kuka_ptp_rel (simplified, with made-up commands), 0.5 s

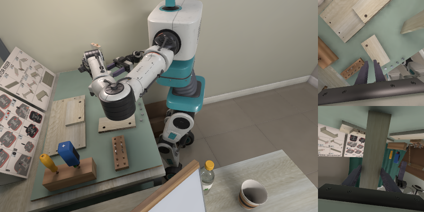R joints 17 29 -53 109 -87 12 119, 433 97 959, 42 91 0, -91 42 0, 70. L joints 105 84 -107 136 90 -87 52, 301 324 942, 0 -1 -100, 0 -100 1, 20. Torso joints 384. Base. Camera -105 863 1534, 20 -69 -69, -97 -25 -4

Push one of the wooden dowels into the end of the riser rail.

R: PTP_REL {A1 0.39, A2 0.21, A3 -0.31, A4 0.18, A5 -0.70, A6 -0.25, A7 1.08}
R: GRIP(59.7)
L: PTP_REL {A1 -6.41, A2 15.58, A3 -14.96, A4 -0.28, A5 -17.74, A6 12.69, A7 -12.63}
SET_torso({t1 -1.6})
